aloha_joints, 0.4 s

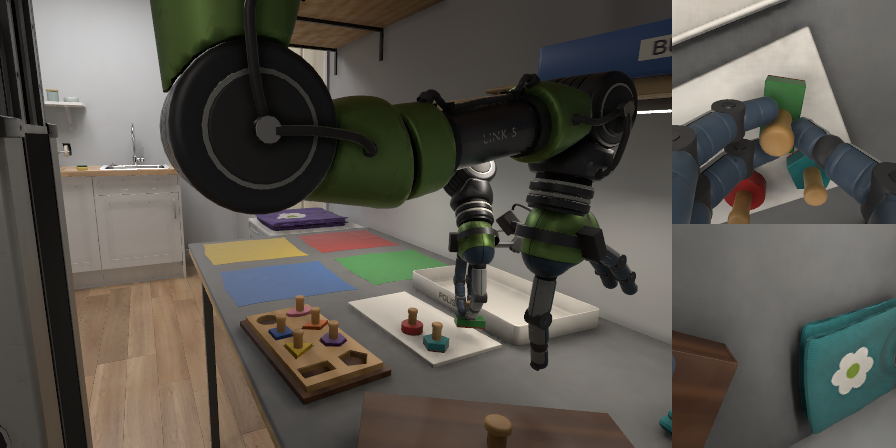R joints 0 -4 105 0 -112 0, 482 -221 947, 48 0 -88, 88 0 48, 126, tips 0 -75 146, 12 74 147, -12 74 147. L joints -19 22 57 39 -87 76, 524 -5 866, 1 0 -100, -47 -88 0, 3, tips 0 11 145, 12 -12 147, -12 -6 146. Torso joints 787. Base. Camera 26 -508 1147, 43 88 -20, 90 -43 1
[-0.331, 0.376, 0.999, 0.687, -1.514, 1.320, 0.02, 0.000, 0.011, 0.145, 0.012, -0.012, 0.147, -0.012, -0.006, 0.146, 0.000, -0.071, 1.825, -0.001, -1.952, 0.000, 1.00, 0.000, -0.075, 0.146, 0.012, 0.074, 0.147, -0.012, 0.074, 0.147, 0.787, 0.000, 0.000, 0.000]

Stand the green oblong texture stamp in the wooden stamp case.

[-0.366, 0.178, 1.392, 0.694, -1.574, 1.553, 0.00, 0.000, 0.003, 0.141, 0.012, -0.002, 0.143, -0.012, -0.001, 0.144, 0.000, -0.071, 1.826, -0.001, -1.952, 0.000, 1.00, 0.000, -0.075, 0.146, 0.012, 0.074, 0.147, -0.012, 0.074, 0.147, 0.787, 0.000, 0.000, 0.000]
